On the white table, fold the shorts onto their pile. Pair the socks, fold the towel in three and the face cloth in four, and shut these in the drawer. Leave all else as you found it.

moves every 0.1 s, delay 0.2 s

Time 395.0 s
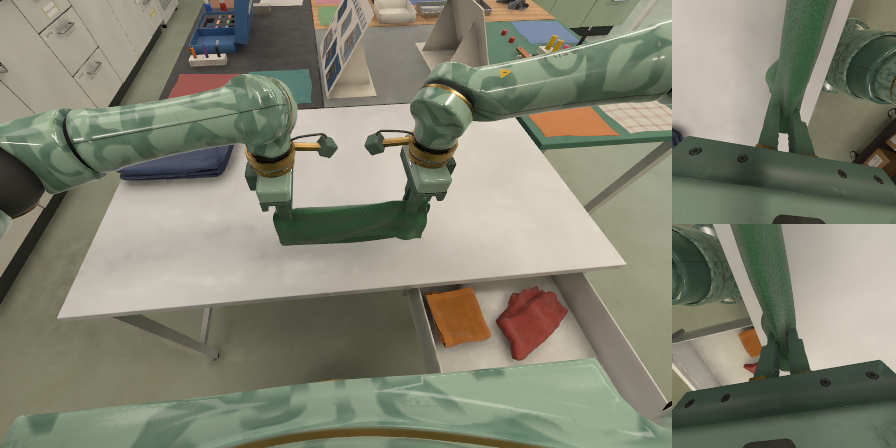C556 R537605337500600500492500600012e600524307 L478605332501600500508500400012e412550299 E495556

B437496500
B442496500
B448497500
B456497501
B464498501
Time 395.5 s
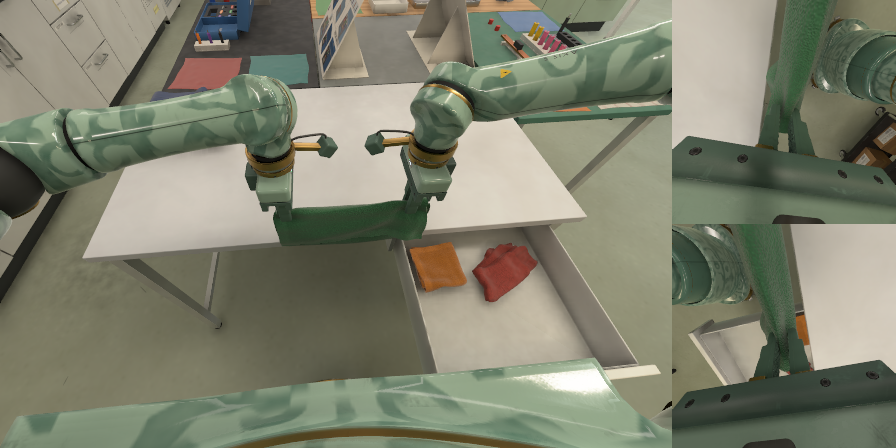C556 R537605337500600500492500600012e599524309 L478605332500600500508500400012e411550301 E495556

L499500501 B474498500
B486499500
B496499500
B500495500
B500488500
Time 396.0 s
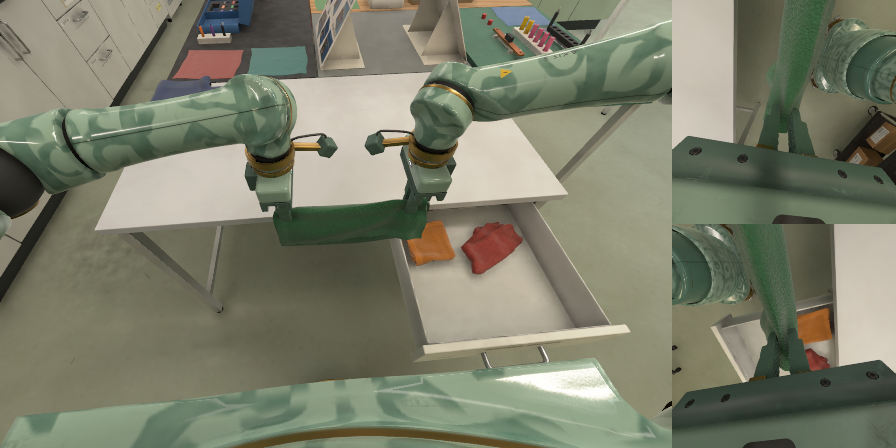C556 R537605337500600500492500600012e599524312 L477605332500600501508500400012e411550304 E495556

L501499499500499501500 B499481500
B499474500
L501499499 B499467500
B498462500
B498457501
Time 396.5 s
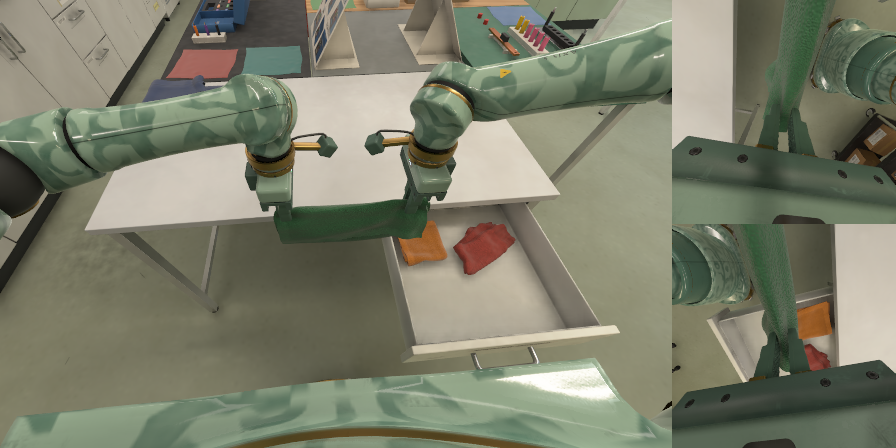C556 R537605337500600500492500600012e599524311 L478605332500600500509500400012e411550303 E495556

B498453501
B498449501
B498446500
B498445500
B498444500
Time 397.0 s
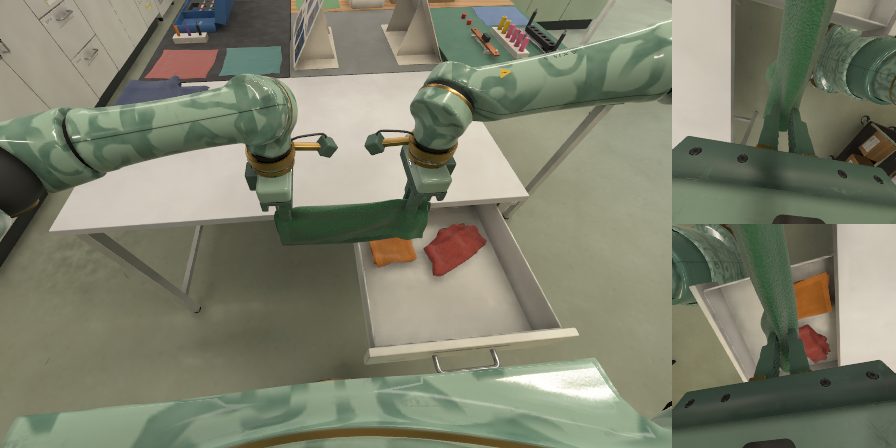C556 R537605337500600500492500600012e599524311 L478605331500600500509500400012e411550303 E495556

B498444501
B498446501
B498448500
B499451500
B499454501
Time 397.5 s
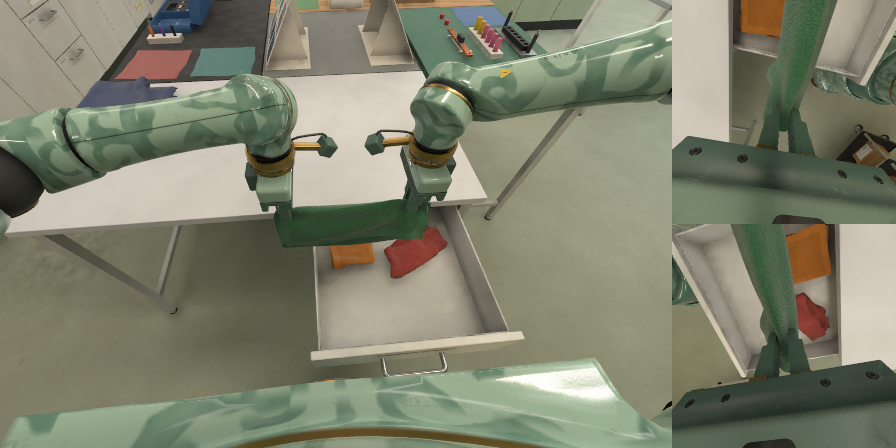C556 R536605337500600500492500600012e598524311 L477605331500600500509500400012e411550303 E495556

B498459501
B498464500
B499470500
B499477500
B500484500
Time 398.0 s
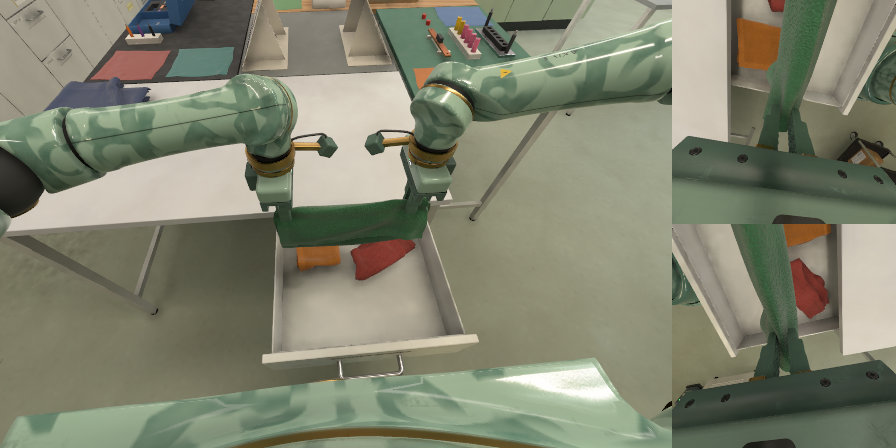C556 R536605337500600500492500600012e600524311 L477605331500600500509500400012e412550303 E495556

B500491500
hold
hold
R499499499500500500500
hold
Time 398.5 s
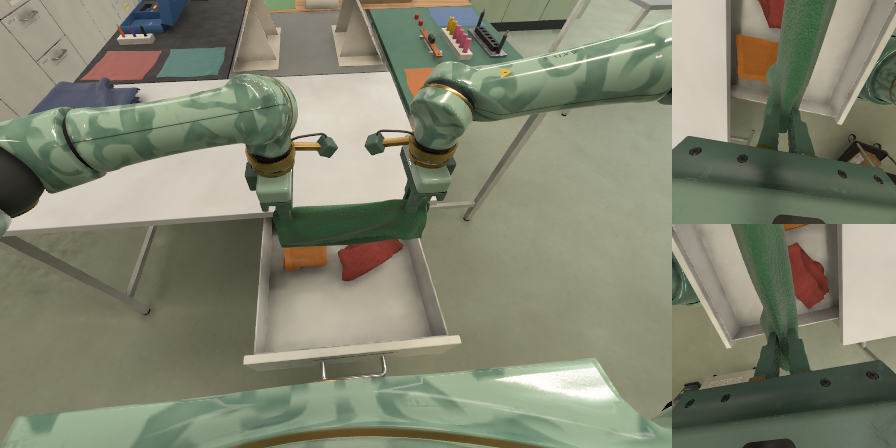C556 R537605337500600500492500600012e599524311 L477605331500600500509500400012e411550303 E495556

hold
hold
hold
hold
hold
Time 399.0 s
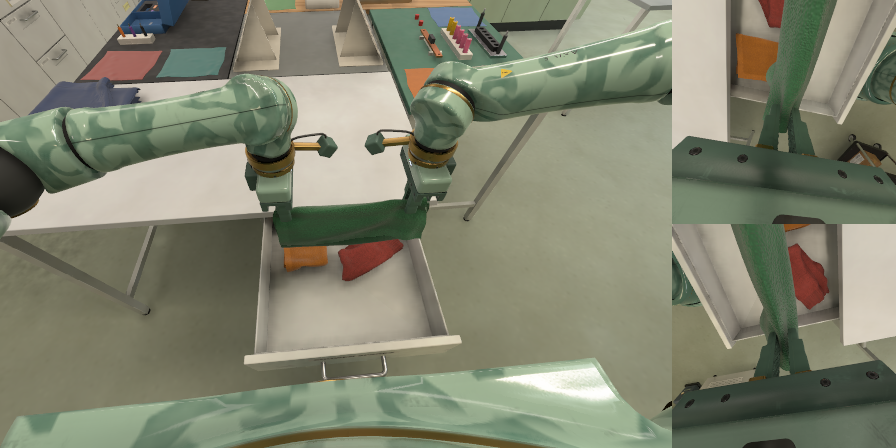C556 R536605336499600500492500600012e599524311 L477605331500600500509500400012e411550303 E495556

hold
hold
hold
hold
R501505496503500500500 L500506496507500501500
